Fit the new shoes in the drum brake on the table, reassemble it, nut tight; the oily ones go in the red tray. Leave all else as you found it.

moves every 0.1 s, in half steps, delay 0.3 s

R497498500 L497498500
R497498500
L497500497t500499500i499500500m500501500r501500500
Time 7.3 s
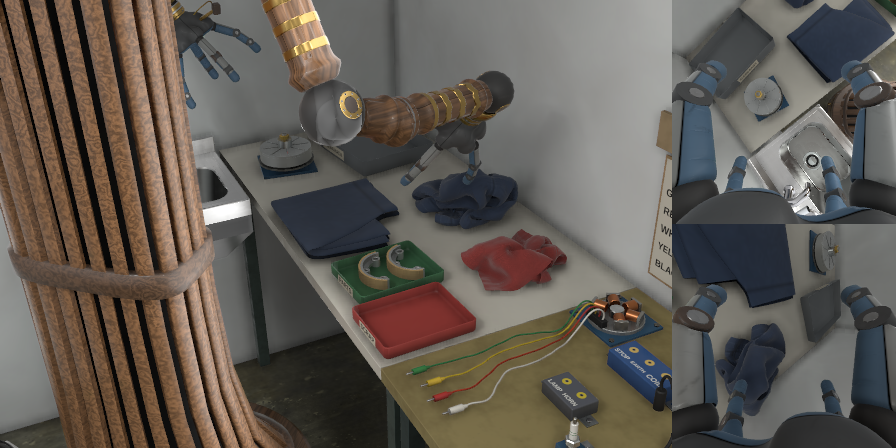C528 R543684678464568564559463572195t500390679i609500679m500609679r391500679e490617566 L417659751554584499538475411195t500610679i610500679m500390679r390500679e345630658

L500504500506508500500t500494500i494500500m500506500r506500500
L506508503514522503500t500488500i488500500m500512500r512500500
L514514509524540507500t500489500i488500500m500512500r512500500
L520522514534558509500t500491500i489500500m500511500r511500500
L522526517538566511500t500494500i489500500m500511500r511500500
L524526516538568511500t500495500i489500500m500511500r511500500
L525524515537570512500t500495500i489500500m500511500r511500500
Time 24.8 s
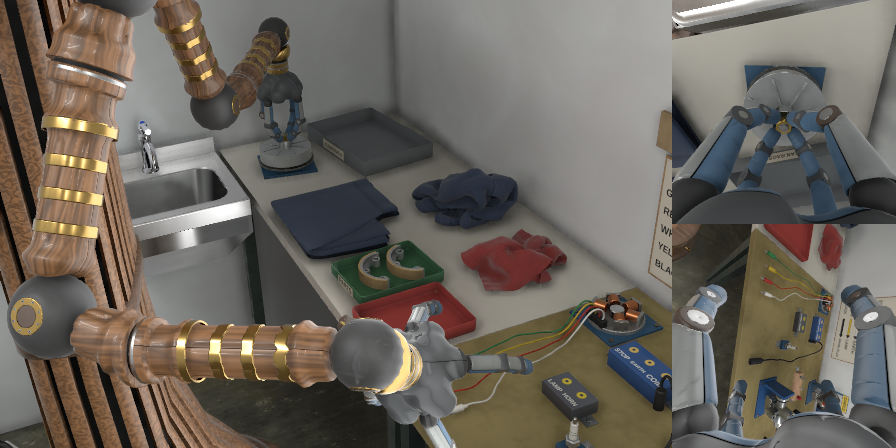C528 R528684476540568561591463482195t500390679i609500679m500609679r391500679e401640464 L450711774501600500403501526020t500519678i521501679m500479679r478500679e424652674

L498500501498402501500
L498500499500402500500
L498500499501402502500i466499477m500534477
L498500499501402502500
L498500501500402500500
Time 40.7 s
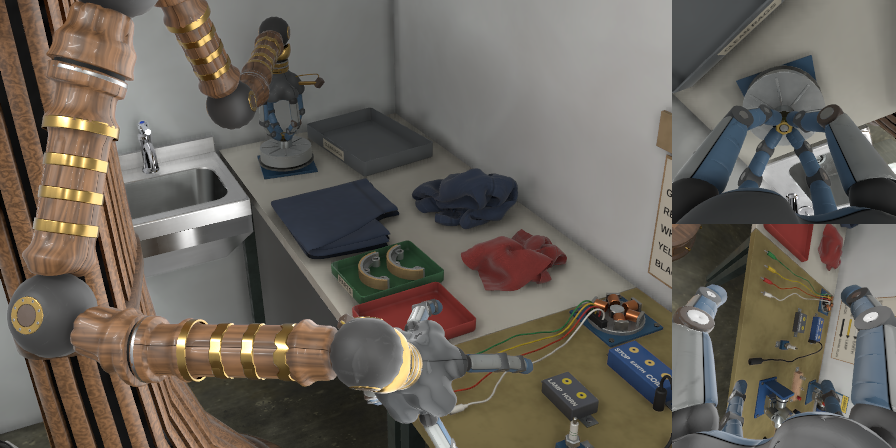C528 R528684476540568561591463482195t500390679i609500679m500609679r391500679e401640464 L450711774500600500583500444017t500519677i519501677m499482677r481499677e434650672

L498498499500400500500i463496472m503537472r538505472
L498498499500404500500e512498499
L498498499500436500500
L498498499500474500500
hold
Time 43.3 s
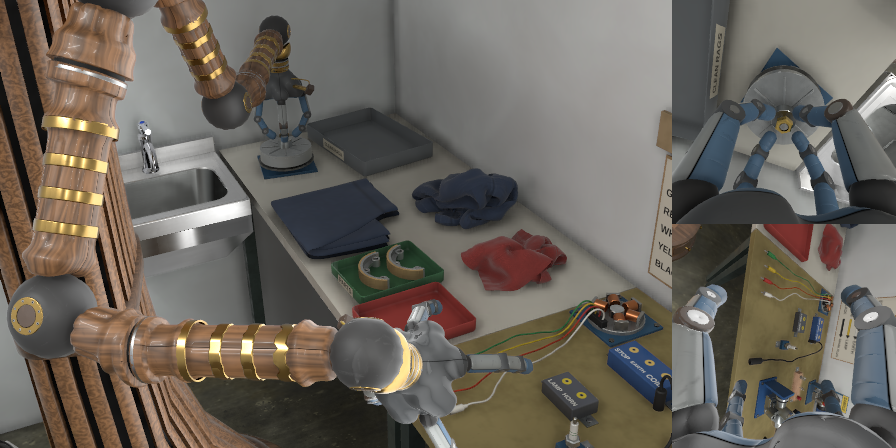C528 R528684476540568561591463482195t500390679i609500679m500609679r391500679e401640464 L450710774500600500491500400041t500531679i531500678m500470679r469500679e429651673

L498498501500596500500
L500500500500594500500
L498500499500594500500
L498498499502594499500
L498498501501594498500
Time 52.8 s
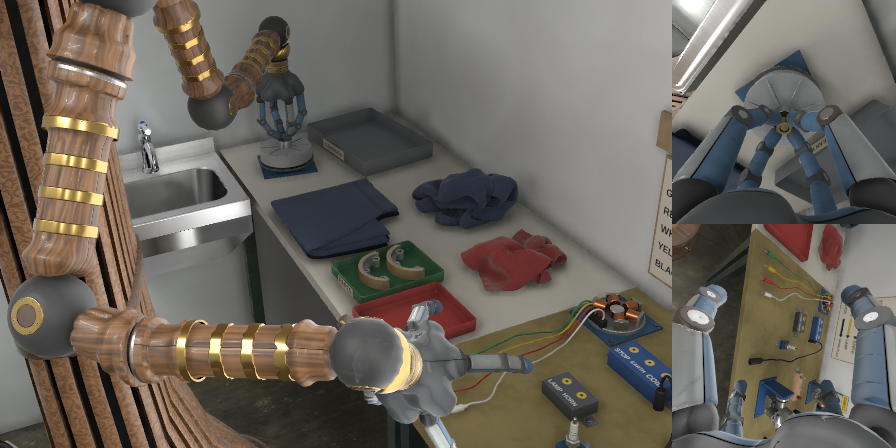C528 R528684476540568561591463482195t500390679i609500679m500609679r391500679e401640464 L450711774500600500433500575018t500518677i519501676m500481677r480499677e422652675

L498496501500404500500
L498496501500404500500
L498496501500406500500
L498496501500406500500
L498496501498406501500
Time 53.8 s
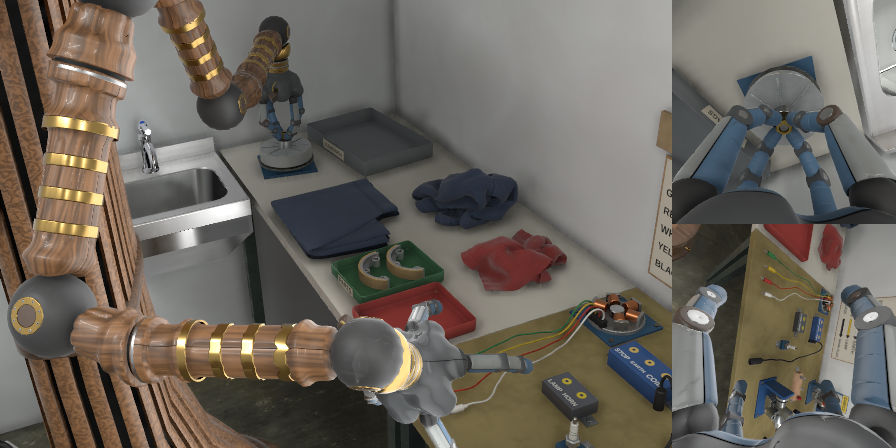C528 R529684476540568561591463482195t500390679i609500679m500609679r391500679e401640464 L450711774500600500437500423017t500518677i519501676m500481677r480499677e427651674

L496496499500400500500
L496496499500400500500
L496496499500402500500
L496496499500402500500
L498496499500400500500
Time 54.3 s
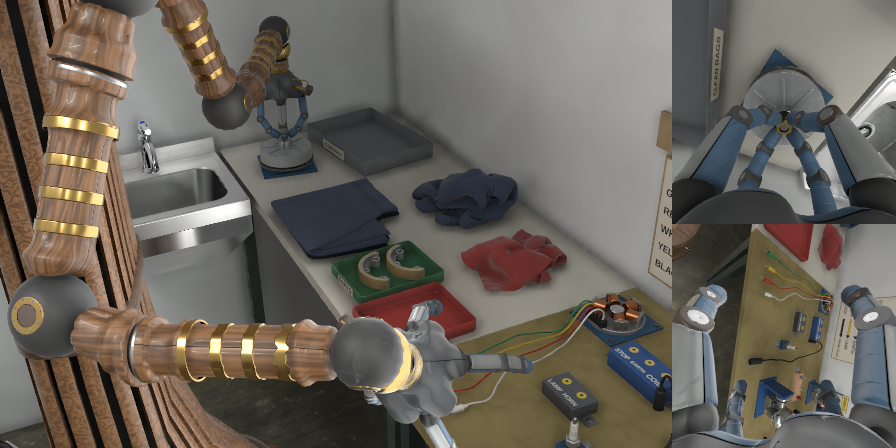C528 R529684476540568561591463482195t500390679i609500679m500609679r391500679e401640464 L451711774500600500525500403017t500518677i519501676m499481677r480499677e431651673

L498496499500400500500i465496474m501536473r537505472
L496496499500402500500
L496496499500402500500
L498498499500402500500e510498499
L498500499500402500500
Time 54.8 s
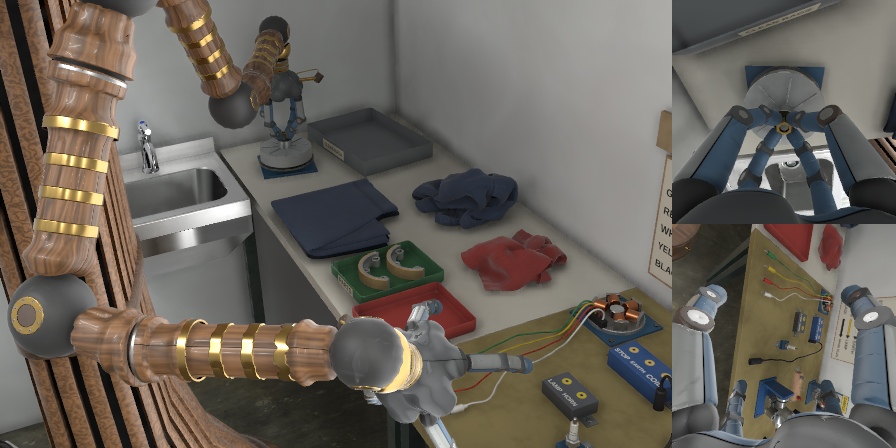C528 R528684476540568561591463482195t500390679i609500679m500609679r391500679e401640464 L450710775500600500593500464017t500519677i519501676m499481677r480500677e435650672

L498500499500408500500
L498498499500444500500
L498494499500482500500
L498492499
L498490499500500500500t500476484i468497478m503534476r535505475
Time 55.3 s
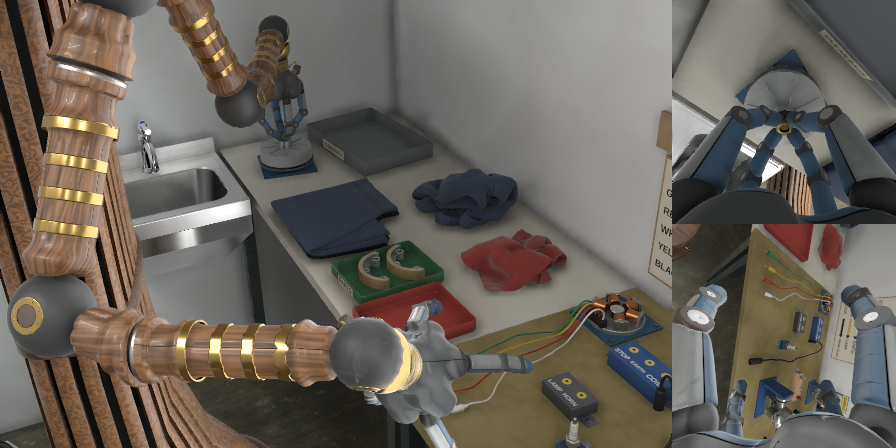C528 R528684476540568561591463482195t500390679i609500679m500609679r391500679e401640464 L450710775500600500590500543017t500519677i518500676m499481677r480500677e438649672

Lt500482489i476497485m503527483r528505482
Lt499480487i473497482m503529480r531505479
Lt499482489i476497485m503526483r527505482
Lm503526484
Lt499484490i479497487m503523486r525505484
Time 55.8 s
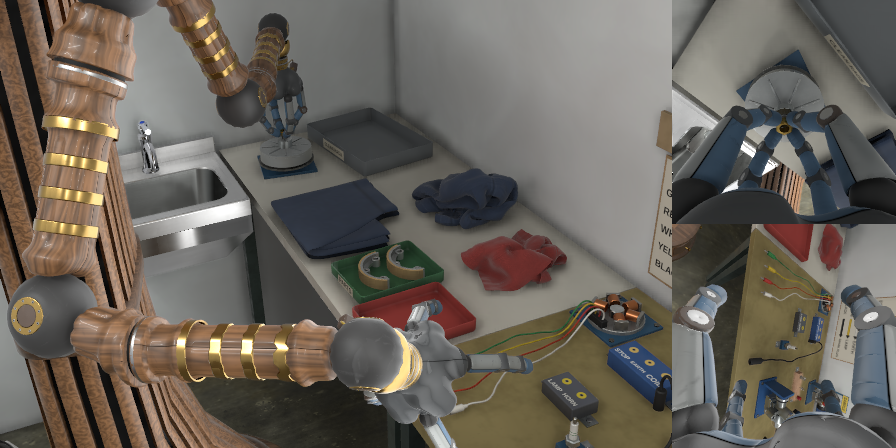C528 R528684476540568561591463482195t500390679i609500679m500609679r391500679e401640464 L450709774500600500590500544018t500519677i519500676m499481677r480500677e438649672

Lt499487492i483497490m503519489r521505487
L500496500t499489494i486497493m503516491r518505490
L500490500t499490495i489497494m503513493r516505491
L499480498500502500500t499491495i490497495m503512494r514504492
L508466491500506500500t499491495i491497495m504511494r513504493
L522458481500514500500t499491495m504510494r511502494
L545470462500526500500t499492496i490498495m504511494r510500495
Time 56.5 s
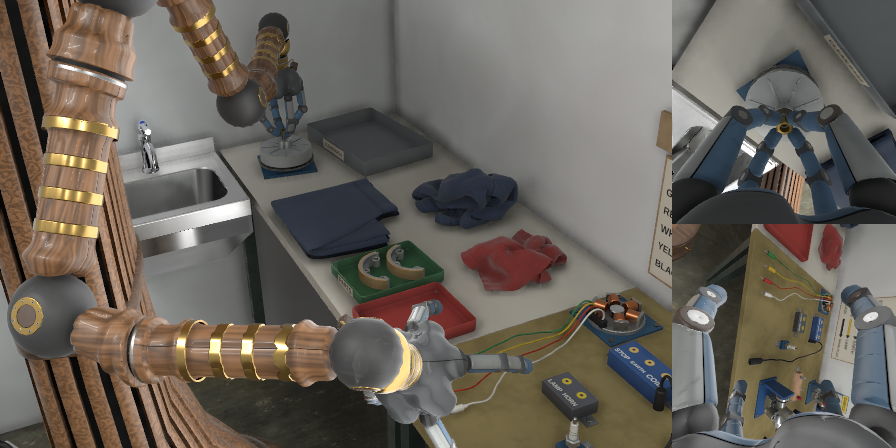C528 R528684476540568561591463482195t500390679i609500679m500609679r391500679e401640464 L450707774500600500590500544019t500520678i520500677m499481677r480502677e438649672

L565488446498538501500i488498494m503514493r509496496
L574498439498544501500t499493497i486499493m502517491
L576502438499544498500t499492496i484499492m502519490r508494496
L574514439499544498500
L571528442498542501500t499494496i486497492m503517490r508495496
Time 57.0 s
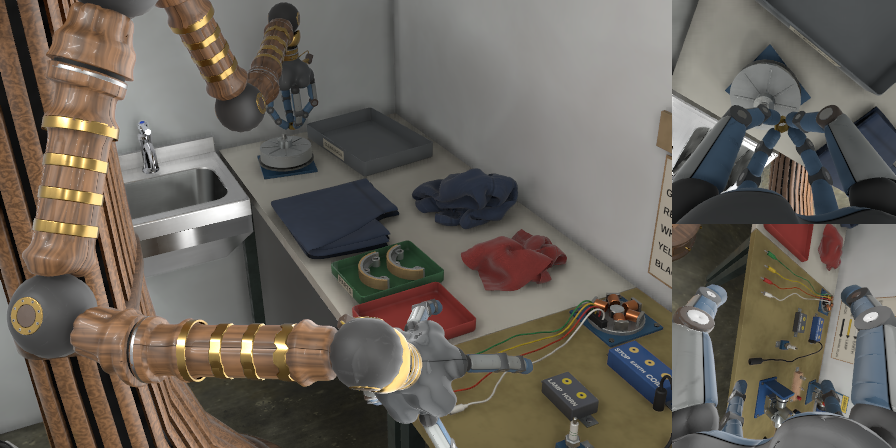C528 R528684476540568561591463482195t500390679i609500679m500609679r391500679e401640464 L462701765500600500598500522019t500517676i521500678m500479678r484505675e437652665

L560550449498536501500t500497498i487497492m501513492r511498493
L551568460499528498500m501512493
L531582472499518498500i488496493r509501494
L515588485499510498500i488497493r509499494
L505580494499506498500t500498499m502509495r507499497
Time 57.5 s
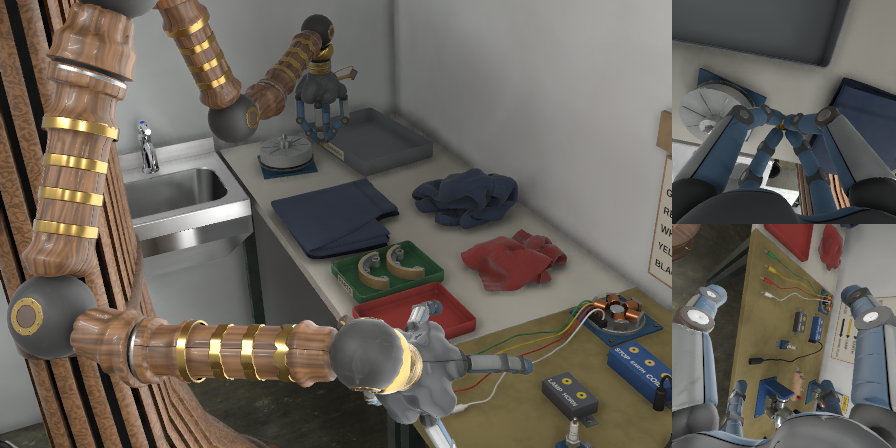C528 R529684475540568561591463482195t500390679i609500679m500609679r391500679e401640464 L482709749499600500599501483010t500513674i518503676m498483676r485501675e434654658

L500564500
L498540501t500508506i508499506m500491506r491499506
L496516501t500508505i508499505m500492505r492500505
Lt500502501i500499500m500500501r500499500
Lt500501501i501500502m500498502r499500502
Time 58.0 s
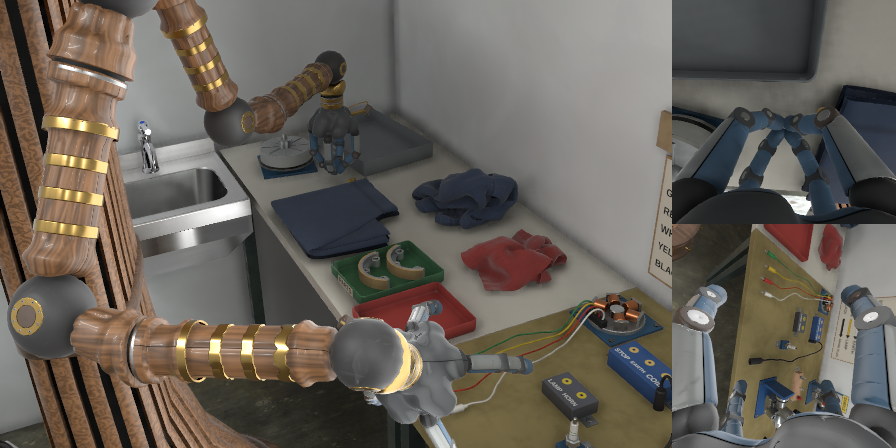C528 R528684476540568561591463482195t500390679i609500679m500609679r391500679e401640464 L485730746499600500597501475003t500512674i512501673m500489673r489500674e433654657

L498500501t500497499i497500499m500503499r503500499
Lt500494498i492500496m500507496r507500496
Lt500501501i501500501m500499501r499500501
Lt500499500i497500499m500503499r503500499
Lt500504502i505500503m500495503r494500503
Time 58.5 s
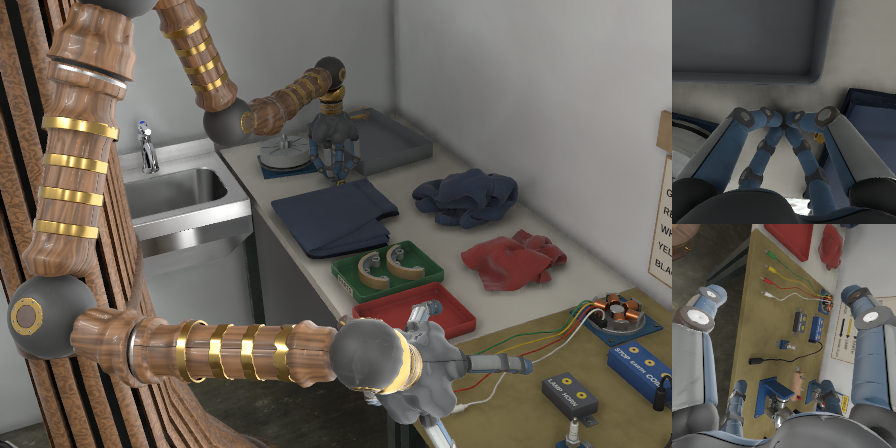C528 R528684475540568561591463482195t500390679i609500679m500609679r391500679e401640464 L485731746500600500597500476012t500516677i516500677m500485677r484500677e433654657

L498496501t500507501i508500502m500491502r492500502
L498484501t500513501i514500502m500485502r486500502
L499472496500496500500t500513501i514500501m500485501r486500501
L501460487500482500500
L504456478500464500500
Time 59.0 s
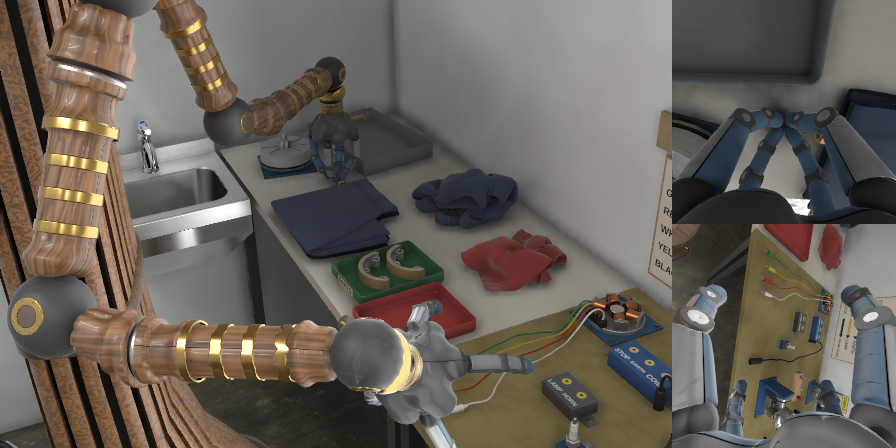C528 R528684476540568561591463482195t500390679i609500679m500609679r391500679e401640464 L485729747500600500597500476023t500522678i521500678m500479678r479500678e432654657

L506474465500444500500
L508494454500430500500
L507502458498436501500
L506502469498452499500
L502500485499474498500
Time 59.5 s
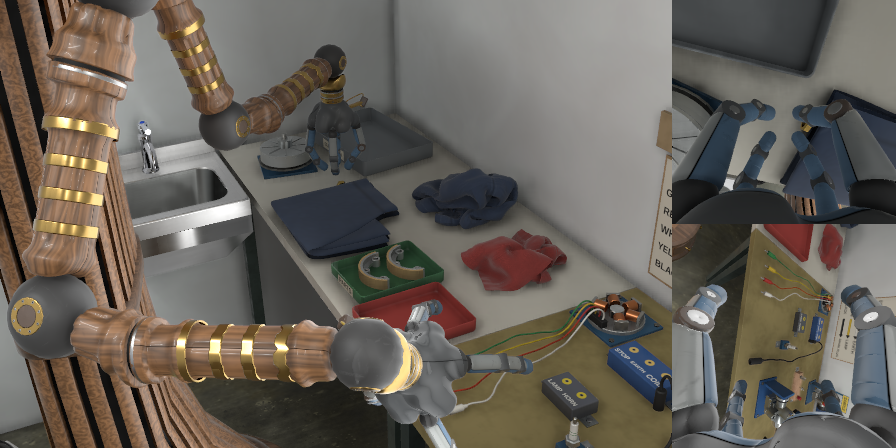C528 R528684475540568561591463482195t500390679i609500679m500609679r391500679e401640464 L487722739500600501599500516042t500530679i531500679m500469679r469500679e428656653

L499500496500492500500
hold
hold
hold
hold
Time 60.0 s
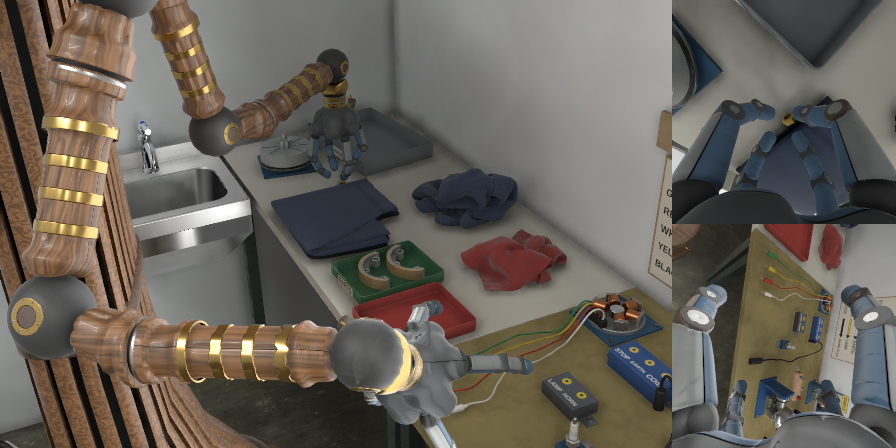C528 R528684475540568561591463482195t500390679i609500679m500609679r391500679e401640464 L488722734500600501592500539042t500531679i531500679m500469679r469500679e426656651

hold
L496500501
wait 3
L498506501500504500500
L499514502500508500500
L499518502499510498500
L499518502499510498500
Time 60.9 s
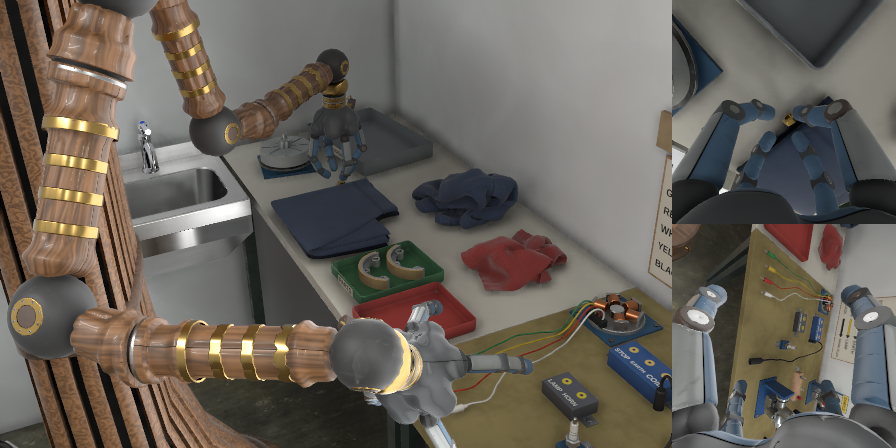C528 R528684475540568561591463482195t500390679i609500679m500609679r391500679e401640464 L488722735500600500593500538042t500531679i531500679m500469679r469500679e426656651

L497512505500506500500
L496506507
L496502509r497500502
L495500512r497500502
L495498512
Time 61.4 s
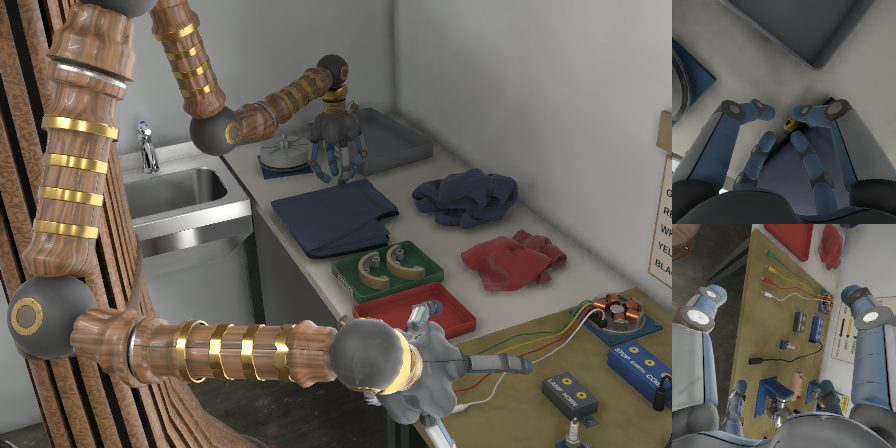C528 R528684475540568561591463482195t500390679i609500679m500609679r391500679e401640464 L487726736500600500595500531042t500531679i531500679m500469679r471500678e427656652

L493498512
L493498512
L495498510
L496492509
L496486509
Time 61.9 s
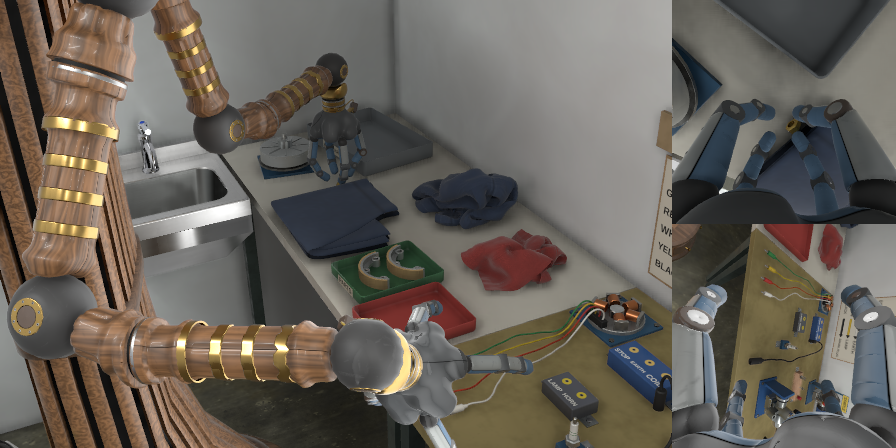C528 R528684475540568561591463482195t500390679i609500679m500609679r391500679e401640464 L487726738500600500595500531042t500531679i531500679m500469679r468500679e428656653

L498482507
L497482503r501500499
L498488501
L498496501
hold
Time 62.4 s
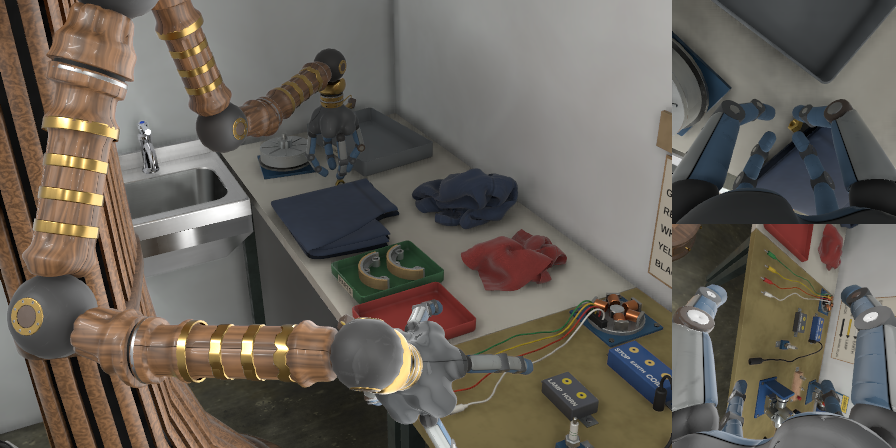C528 R529684476540568561591463482195t500390679i609500679m500609679r391500679e401640464 L486723740500600500595500531042t500531679i531500679m500469679r468500680e429656653

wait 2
L497504503
L498510507
L498514509
L498516507
L497514505
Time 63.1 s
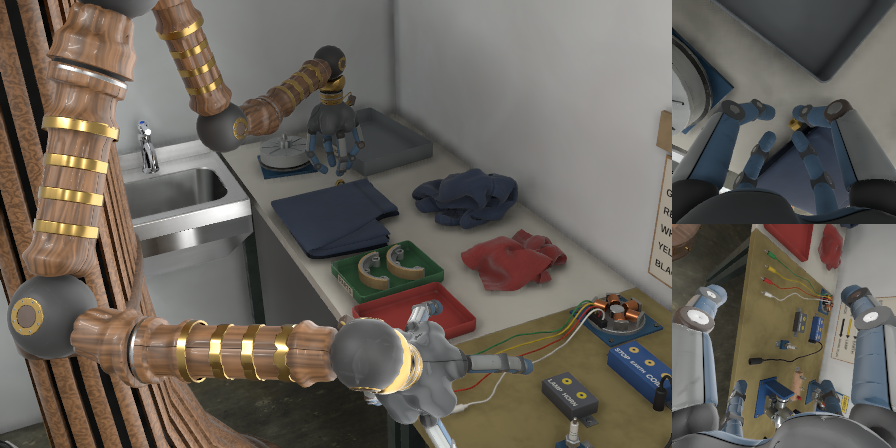C528 R528684475540568561591463482195t500390679i609500679m500609679r391500679e401640464 L486722741500600500595500531042t500531679i531500679m500469679r469500679e430655654

L497508503
L496504501
Lr498500502
L498502501500502500500r497500502
Lr496500503
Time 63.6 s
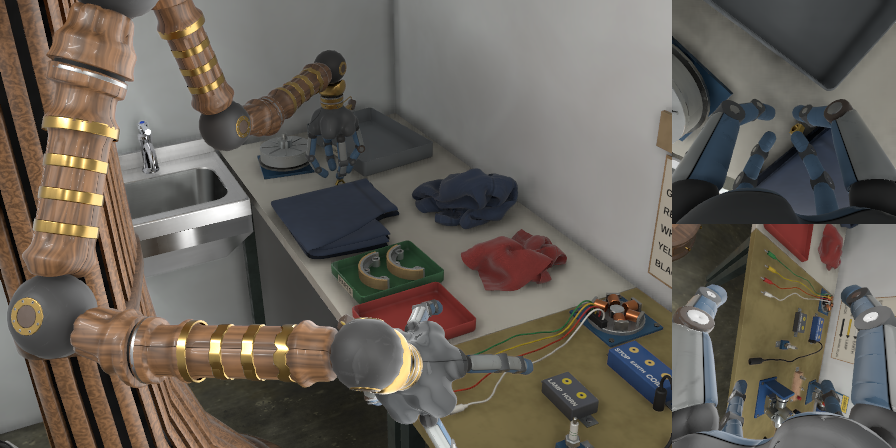C528 R528684475540568561591463482195t500390679i609500679m500609679r391500679e401640464 L486725742500600500595500531042t500531679i531500679m500469679r472500677e431655654

Lr495500503
hold
L495504504r494500503
L494504508r493500503
L495504510
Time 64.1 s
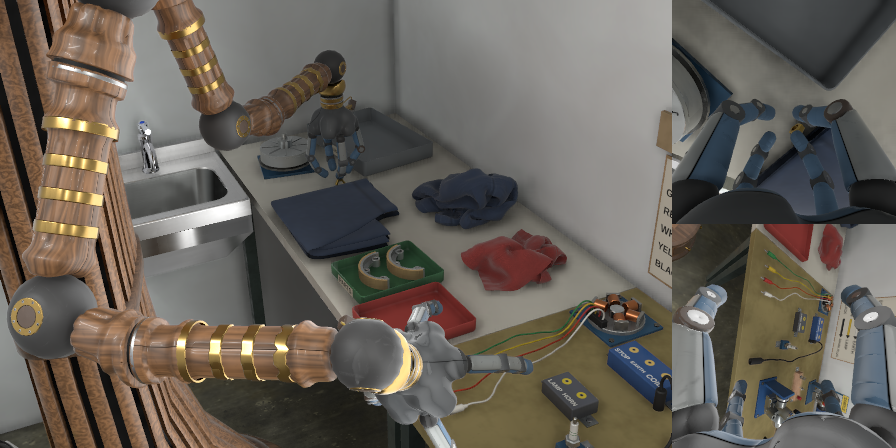C528 R528684475540568561591463482195t500390679i609500679m500609679r391500679e401640464 L486725742500600500595500530042t500531679i531500679m500469679r472500678e431655654

L495504510r493499503
L495504510r493499503
L495504510r493499503
L495502510r493499502
L495500510
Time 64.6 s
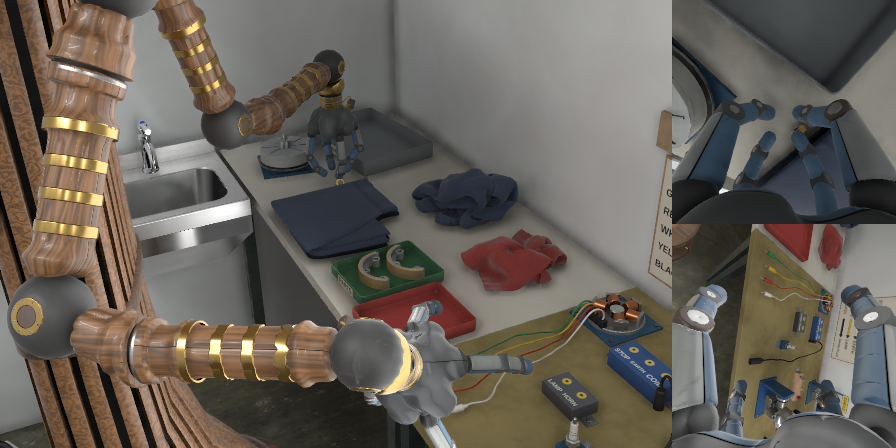C528 R529684476540568561591463482195t500390679i609500679m500609679r391500679e401640464 L485726744500600499595500530042t500531679i531500679m500469679r470500679e432655655

L496492507
L497482503r497499501
L498476501r502500499
L498478501r505500498
L498488501r505501498
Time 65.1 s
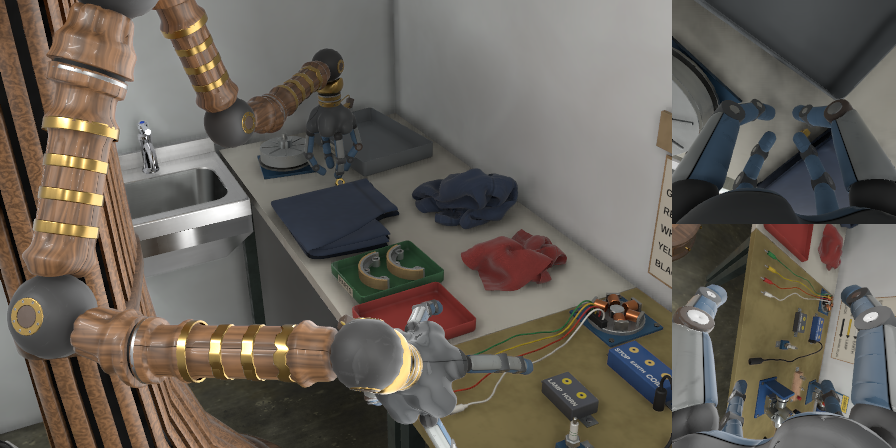C528 R529684476540568561591463482195t500390679i609500679m500609679r391500679e401640464 L484724747500600500595500530042t500531679i531500679m500469679r464499681e433654656

hold
hold
Lr501500500
hold
hold
L500500494500516500500t500495500i495500500m500505500r505500500
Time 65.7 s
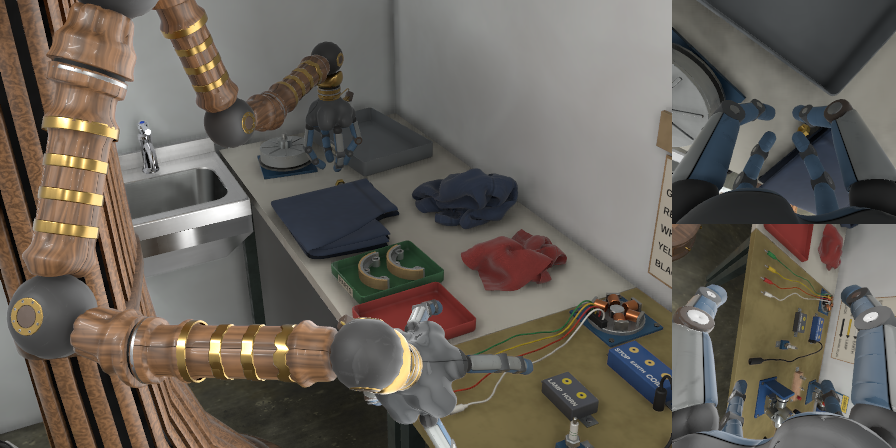C528 R528684476540568561591463482195t500390679i609500679m500609679r391500679e401640464 L484721747500600500595500530042t500531679i531500679m500469679r469500679e433654656

L503500482500534500500
L508502471500556500500r505500500
L510504464500574500500t500497498i496500498m500504498r505500498
L511504459499580498500t500493497i491500496m500509496r510500496
L510506462499578498500t500500501i499500500m500501500r501500500
L509512472500558500500t500502502r498500502
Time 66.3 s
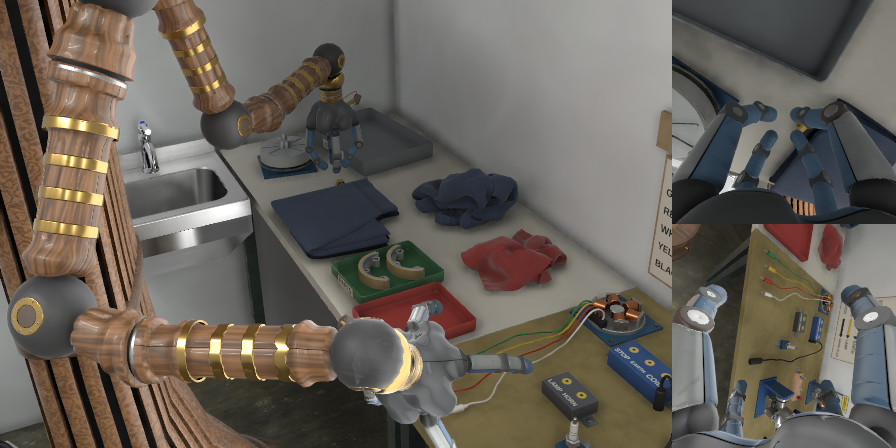C528 R528684476540568561591463482195t500390679i609500679m500609679r391500679e401640464 L486722741500600500599500490032t500525679i526500678m500474678r474500679e429655654

L505520482498534501500r495500502
L502522493498516499500t500501500
L498520501i501500501
L498518501500500500500
L498518499t500500501i498500500m500502500r502500500
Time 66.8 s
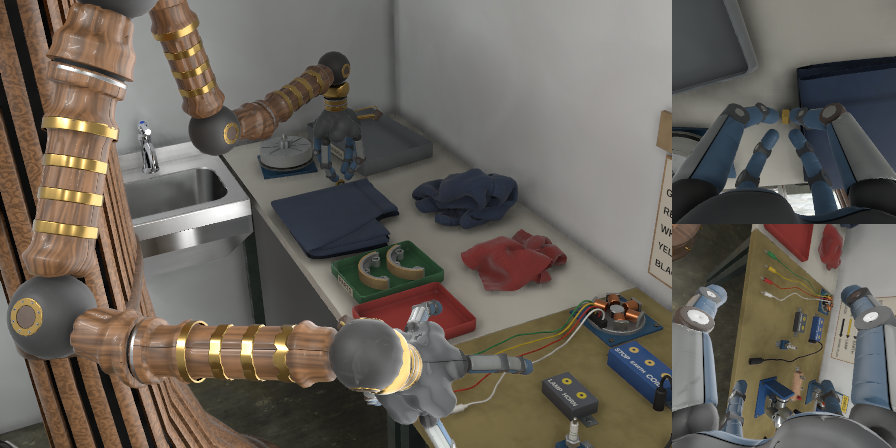C528 R528684475540568561591463482195t500390679i609500679m500609679r391500679e401640464 L489725734500600500585500447030t500525679i524500678m500475678r475500679e425656652

Lt500499502i495500500m500504500r505500500
Lt500499502i495500500
Lt500504502i495500500m500504500r505500500
Li495500500m500504500r505500500
Lm500504500
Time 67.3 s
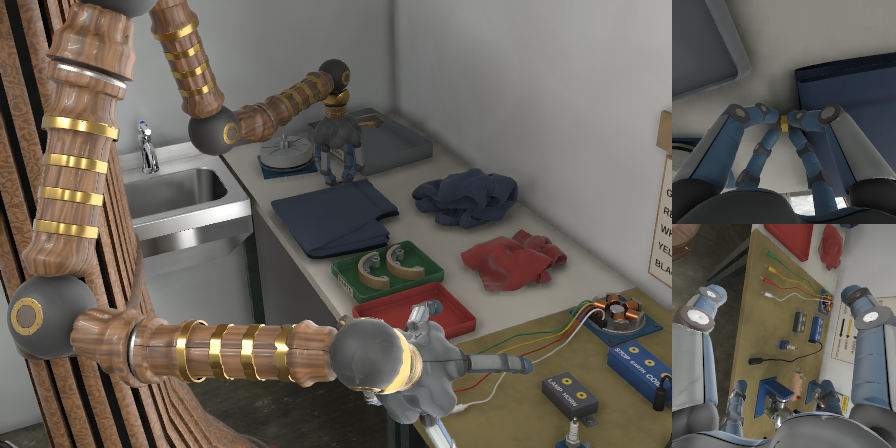C528 R528684476540568561591463482195t500390679i609500679m500609679r391500679e401640464 L489729734500600500584500446021t500519678i522500679m500478678r478500679e425656652

Lt500498500i495500497m500504498r505500497
Lt500492497i487500492m500512493r513499492
Lt500486493i479500486m500519487r521499486
L498502501t500489494i482500489m499517490r518499489
Lt500492495i486500492m498512493r513499492
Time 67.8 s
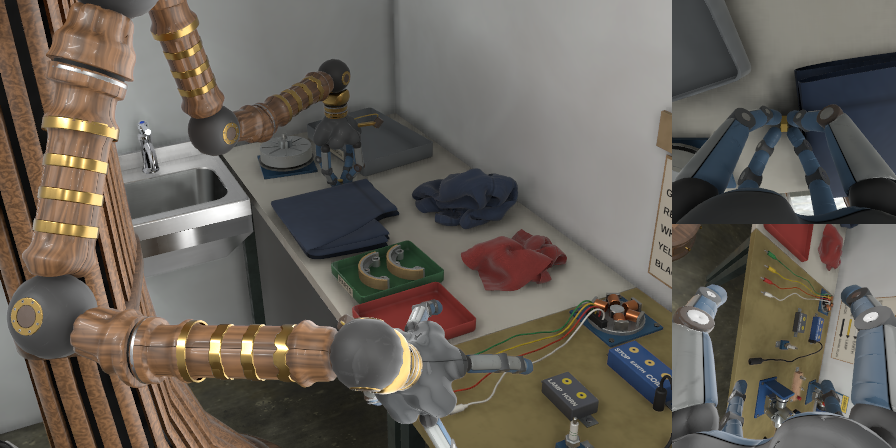C528 R528684476540568561591463482195t500390679i609500679m500609679r391500679e401640464 L489729734500600500584500446018t500519678i518500679m501481678r481501679e425657652

Lt500493496i487502492m496510494r512497493
hold
hold
hold
L499496502
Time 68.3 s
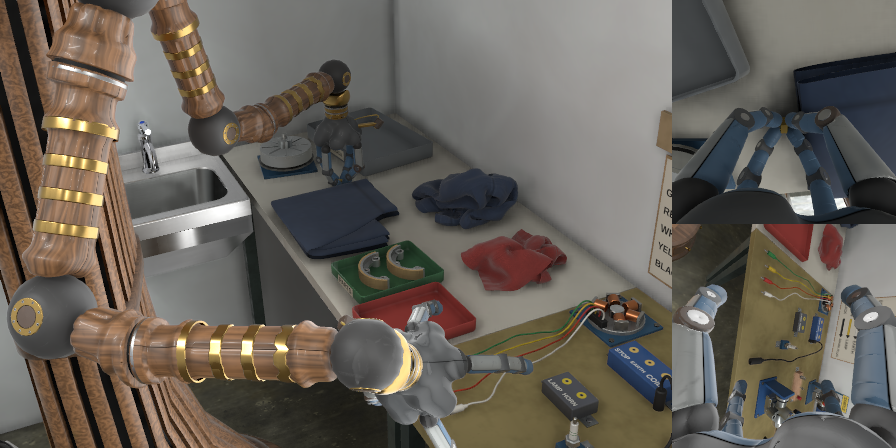C528 R528684475540568561591463482195t500390679i609500679m500609679r391500679e401640464 L489729734500600500584500446013t500516677i516499677m502483676r483502677e425657652

L497494505
L496490507
L496488509i487503493m495511494r512496493
hold
hold
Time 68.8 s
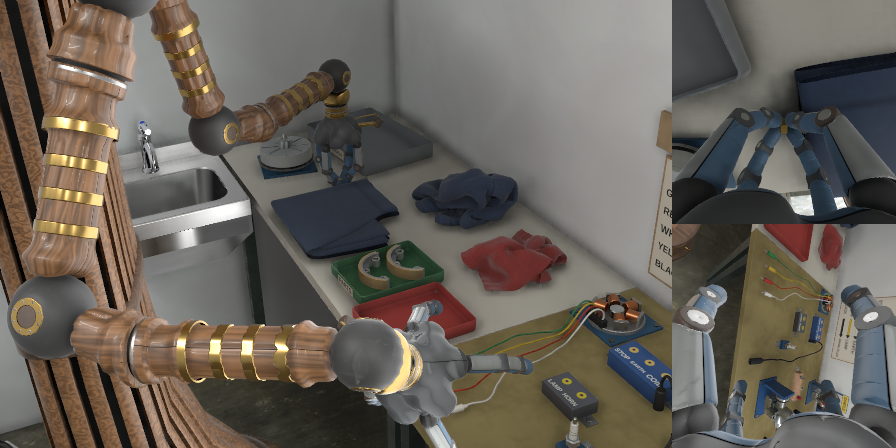C528 R529684475540568561591463482195t500390679i609500679m500609679r391500679e401640464 L488728735500600500584500446013t500516677i516499677m502483676r483502677e425656652

hold
L498498507509500502500
L496498514520500505500r513495493
L493500519527500507500
L493500521531500506500
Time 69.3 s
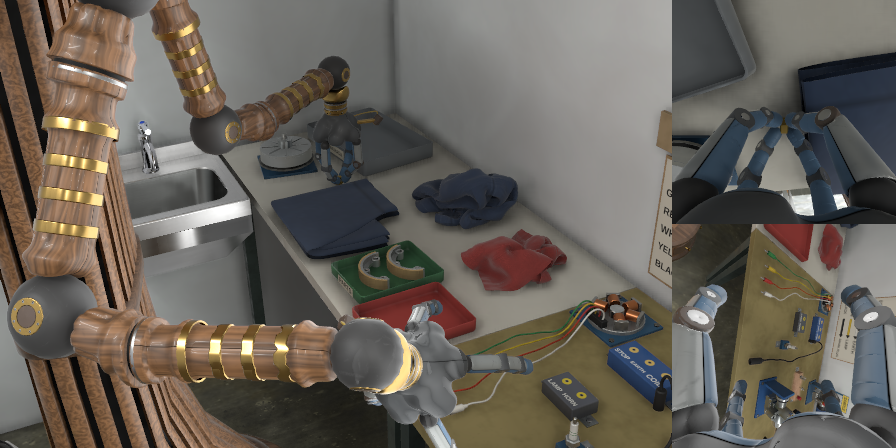C528 R529684476540568561591463482195t500390679i609500679m500609679r391500679e401640464 L488727736500600501584501446013t500516677i516500677m502483676r483502677e425656652

L494500523533500505500t500492495m495512494r514495492
L492500523533500507500t500490494i484503491m494514492r516495491
L492502523533500507500t500488493i482503489m494517490r519495489
L492504523533500507500m494518489r520495488
L494506523533500507500i482503489
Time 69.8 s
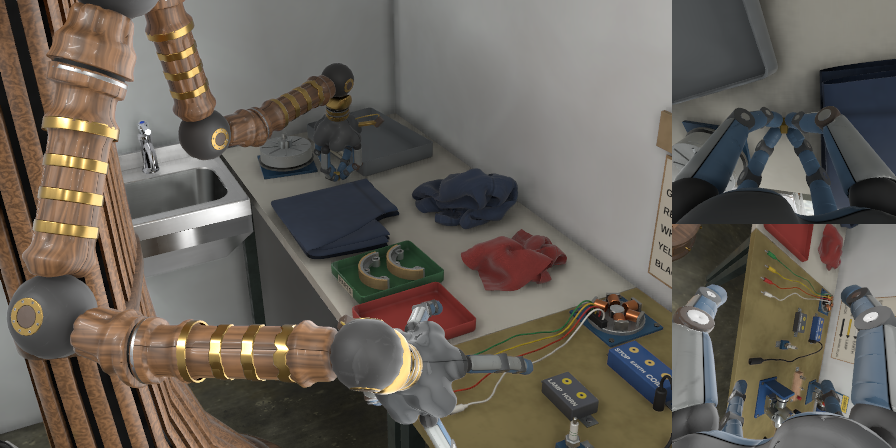C528 R528684475540568561591463482195t500390679i609500679m500609679r391500679e401640464 L487727743493595530584522450013t500516676i516500677m501483677r483501677e418658648

L493510521531500506500
L496510516524500505500
L495510512516500504500t500492495i486502492m496514493r515496492
L495506506509500502500t500497499i495501498m498505498r505499498
Lt500501500i501500500m500499500r499500500
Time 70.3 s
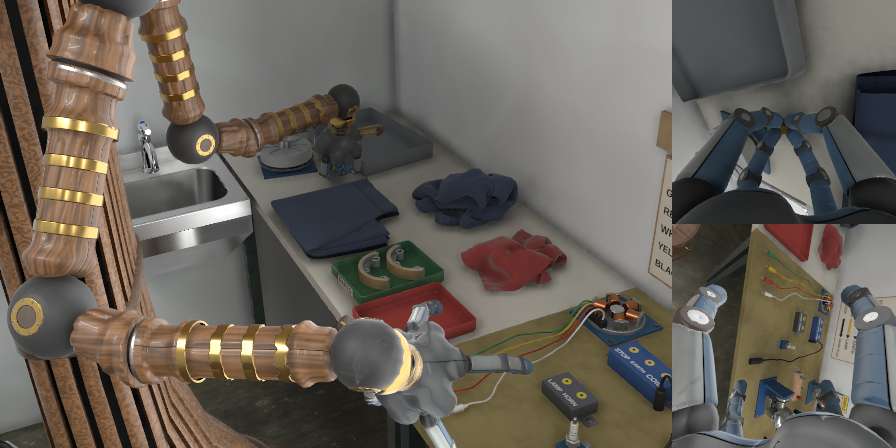C528 R528684475540568561591463482195t500390679i609500679m500609679r391500679e401640464 L485728749488583554582539458012t500515676i515500677m501483676r483501677e414658645

Lt500501500i501500500
Lt500502499i502500499m500498499r499500499
Lt500502499m500498499r498500499
Lt500503500i503501500m499497500r497499500
Li503501500r497499500
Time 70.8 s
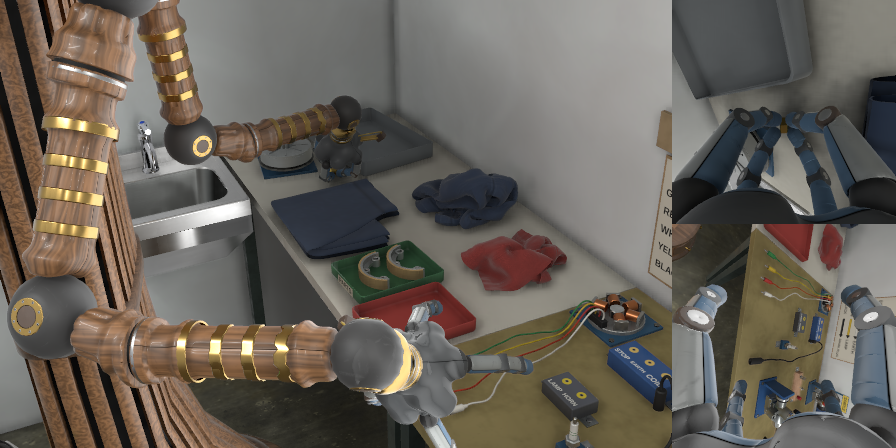C528 R528684475540568561591463482195t500390679i609500679m500609679r391500679e401640464 L485729750487580559581543461017t500517677i518499678m502481677r481501678e413658645

Lt500502501i504500501
L500498500t500504501i504500501m499498501r498500501
L499496498t500504502i504500501m499497502r497500501
L500496492t500504502
L501496487i502500501m500498501
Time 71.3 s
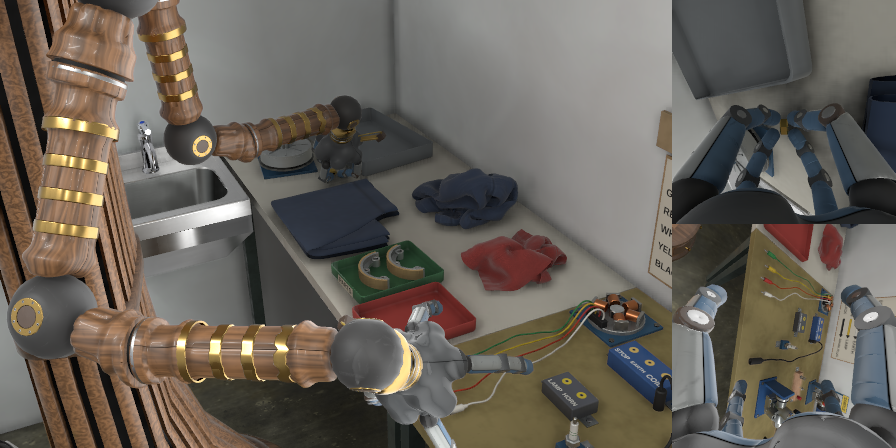C528 R528684475540568561591463482195t500390679i609500679m500609679r391500679e401640464 L485729750487580559581543461023t500520677i521500677m501478677r477501677e413658645

L502494485
L502492485t500501500m500499500
L501488487i501500500
L502484491
L501488496
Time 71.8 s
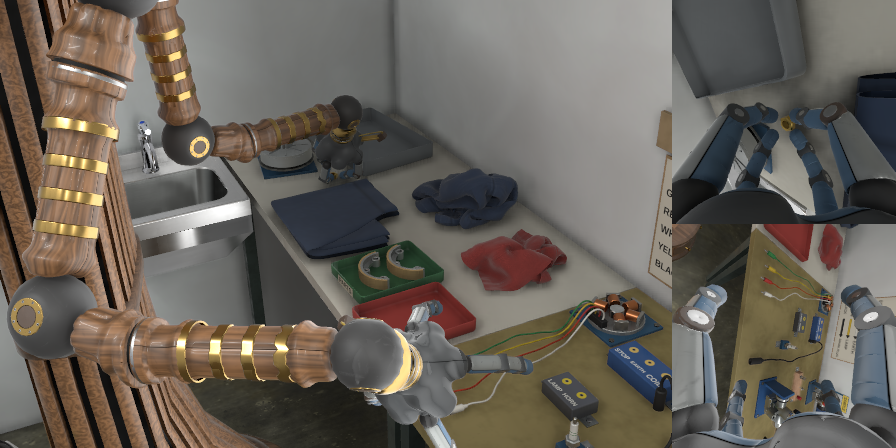C528 R528684475540568561591463482195t500390679i609500679m500609679r391500679e401640464 L486728747487580559581543460030t500525679i525500679m500475679r475501678e411658644

hold
hold
hold
L498492501
L498486501
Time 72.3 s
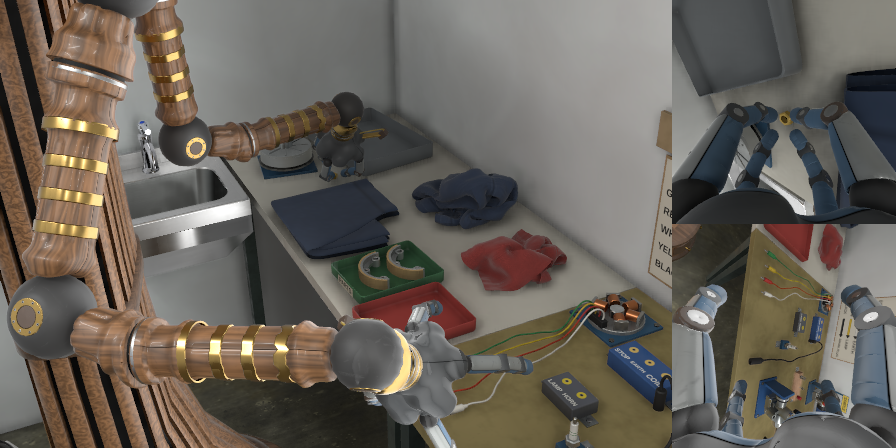C528 R529684475540568561591463482195t500390679i609500679m500609679r391500679e401640464 L486725745487580559581543460031t500525679i526500679m500475679r475501678e411658644

L498490501
L497496503
L495492506498502499500
L492482509493502496500
L485468513486504496500
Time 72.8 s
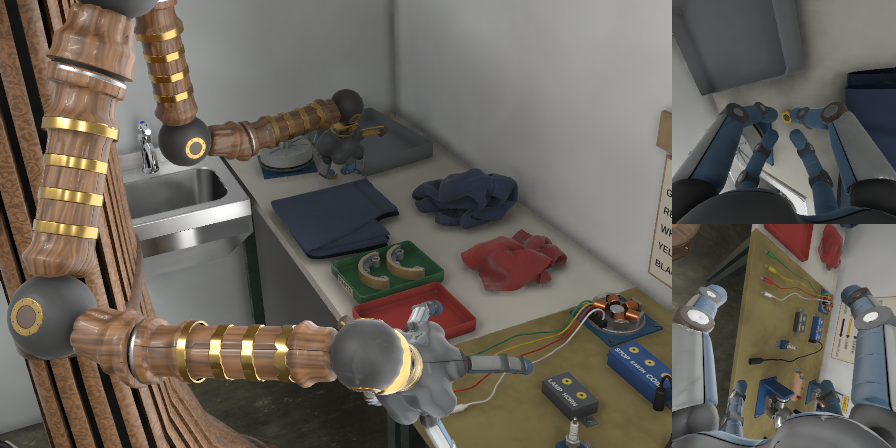C528 R528684475540568561591463482195t500390679i609500679m500609679r391500679e401640464 L486723745487580559581543461031t500525679i526500679m500475679r475501678e410658644

L480456516481506493500
L480448518481506491500
L480450518481506491500
L485464513486504494500
L488478510491502496500
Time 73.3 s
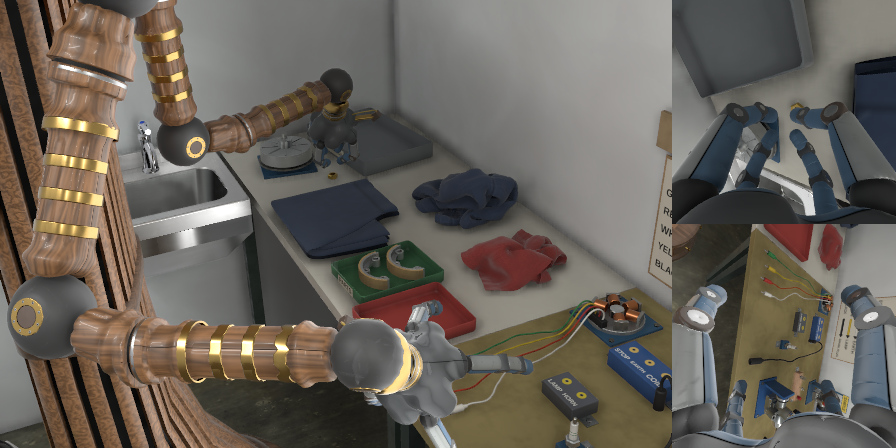C528 R528684475540568561591463482195t500390679i609500679m500609679r391500679e401640464 L483714748494587548582532452031t500525679i526500679m500475679r475501678e410658645

L495490506
L497496503
L498500501500500500500
hold
Lt500501501i501500500m500499501r499499501
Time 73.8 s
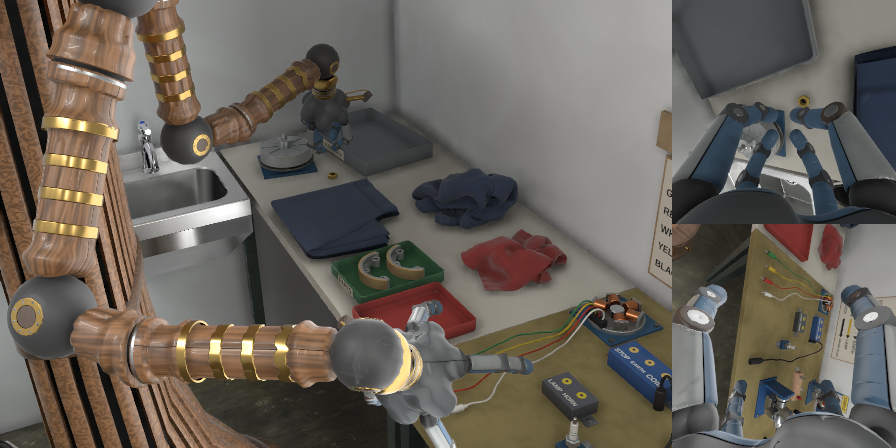C528 R528684475540568561591463482195t500390679i609500679m500609679r391500679e401640464 L481708749498591541581526448031t500525679i526500679m500475679r475501678e411658646

Lt500512504i517500506m500487504r483499506
Lt500539508i556500508m500460508r443500508
Lt500561505i597500492m500434504r403500492
Lt500564498i598500476m500430496r402500476
Lt500547492i567500472m500450492r432500473
Lt500526493
Li514500489r486500490
